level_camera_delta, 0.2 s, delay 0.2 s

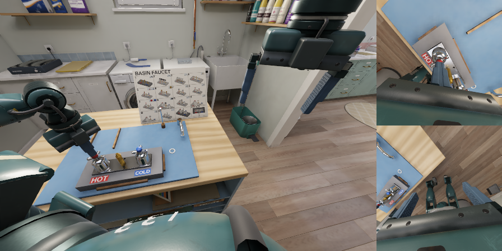R 180 135 232, 0 100 0, 94 0 -33, 110. L -330 349 264, 0 100 1, 57 0 82, 0. Base. Camera 493, 0 66 76, 100 0 0

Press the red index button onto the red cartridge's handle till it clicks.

R500500500 L499517500500500500501 B500500500
